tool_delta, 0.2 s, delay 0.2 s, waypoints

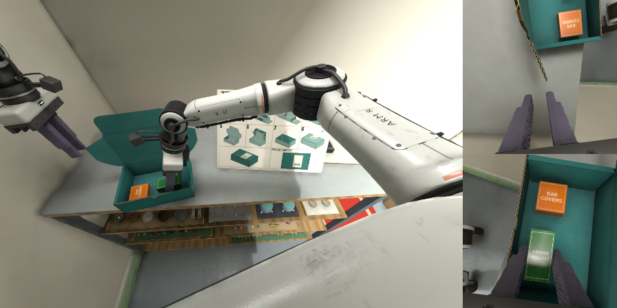R -211 456 277, -32 94 -9, -26 1 97, 39. L -472 346 320, 0 100 -3, 25 -3 -97, 22. Base. Head -20 49. Camera 1321, 0 75 66, 100 0 0

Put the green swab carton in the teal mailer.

R485503537499501499493 L500501500501500500500 B500500500 E502500
